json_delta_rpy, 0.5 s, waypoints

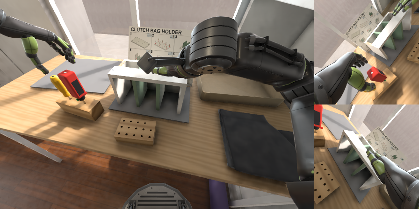R 407 -29 199, 11 5 -99, 95 28 12, 29, tips 56 104 74, 27 143 97, 4 153 102, -18 145 97, -40 123 85. L 463 332 259, 0 0 -100, -83 56 0, 70, tips 15 -5 124, 21 -90 126, 4 -89 125, -12 -90 122, -27 -88 110. Base. Head 0 47. Camera 101 2 453, 68 0 -73, 0 -100 0

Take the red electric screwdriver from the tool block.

{"right": {"position": {"x": -0.2, "y": -1.4, "z": -1.4}, "rotation": {"roll": -1.2, "pitch": -0.1, "yaw": 0.7}, "thumb": {"thumb_x": -0.1, "thumb_y": 0.1, "thumb_z": -0.1}, "middle": {"middle_x": 0.0, "middle_y": -0.2, "middle_z": 0.2}, "ring": {"ring_x": 0.2, "ring_y": -0.1, "ring_z": 0.4}, "little": {"little_x": 0.0, "little_y": 0.1, "little_z": -0.1}}, "left": {"position": {"x": -1.2, "y": 3.6, "z": 0.5}, "rotation": {"roll": 0.2, "pitch": 0.3, "yaw": 0.6}, "grip": 0.73, "thumb": {"thumb_x": 0.2, "thumb_y": -0.2, "thumb_z": 0.0}, "index": {"index_x": 0.1, "index_y": -0.1, "index_z": 0.1}, "middle": {"middle_x": 0.0, "middle_y": 0.2, "middle_z": 0.0}, "ring": {"ring_x": -0.1, "ring_y": 0.1, "ring_z": 0.1}, "little": {"little_x": -0.9, "little_y": -3.4, "little_z": -1.6}}, "base": {"forward": -0.1, "left": 0.2, "turn_left": 0.0}, "head": {"pan": -0.1, "tilt": -0.1}}
